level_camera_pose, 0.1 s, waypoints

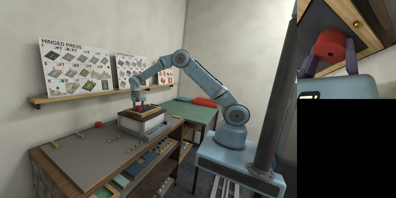R -79 272 909, 0 100 0, -90 0 -43, 48. Base. Camera 1254, 1 21 98, 100 -6 0
R480568477500600500410500457048 B500500500

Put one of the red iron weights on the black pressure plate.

R480568477500600501410500457058
